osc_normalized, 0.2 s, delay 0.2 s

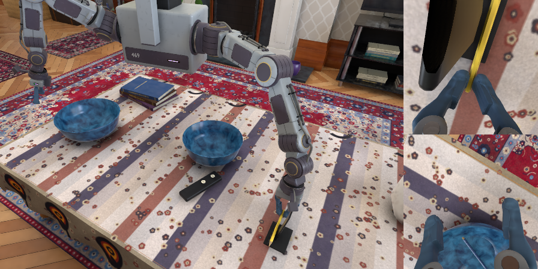R 230 -503 186, 17 -25 -95, -83 -56 0, 72. L 340 558 50, 17 -3 -99, -15 -99 0, 5. Base. Camera 914 498 746, -74 -28 -61, -36 93 1

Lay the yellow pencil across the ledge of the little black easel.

[0.000, 0.000, 0.000, 0.000, 0.000, 0.000, -1.00, -0.001, 0.007, -0.054, 0.000, 0.000, 0.000, 0.93, 0.000, 0.000, 0.000]
